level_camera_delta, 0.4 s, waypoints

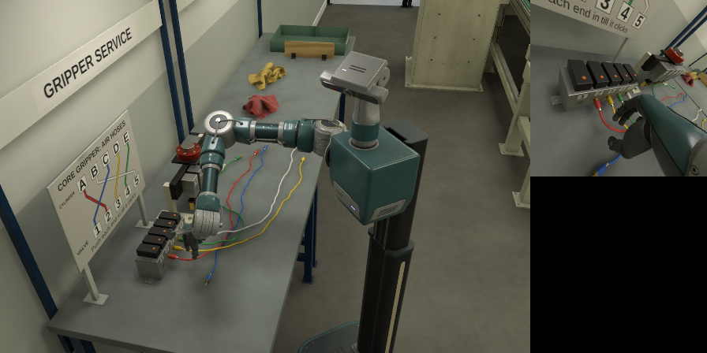R -277 1072 1093, -9 100 -3, -42 -1 91, 28, tips 15 25 124, 24 69 125, 6 69 125, -10 40 66, -21 39 59. Base. Camera 1164, -2 58 81, 100 4 0

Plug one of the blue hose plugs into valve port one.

R532508487501450500501t500499500i500501499m500500501r500500500l500500500 B500500500
